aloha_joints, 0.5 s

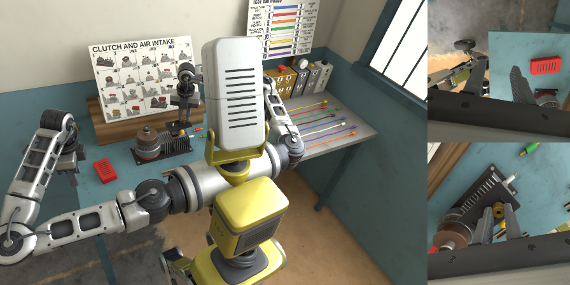R joints 97 23 -88 85 -84 96 -83, 477 -73 916, 0 0 -100, -55 -83 0, 18. L joints 101 91 -73 125 -73 113 -67, 285 375 976, 0 0 -100, 97 -26 0, 38. Torso joints 304. Base. Camera -381 362 1696, 60 -42 -68, -49 -87 10
[1.765, 1.581, -1.269, 2.176, -1.275, 1.971, -1.178, 0.35, 1.698, 0.399, -1.529, 1.490, -1.461, 1.671, -1.457, 0.16, 0.304, 0.000, 0.000, 0.000]

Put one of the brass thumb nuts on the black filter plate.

[1.765, 1.579, -1.269, 2.175, -1.276, 1.972, -1.177, 0.35, 1.683, 0.400, -1.536, 1.492, -1.473, 1.658, -1.458, 0.00, 0.304, 0.000, 0.000, 0.000]
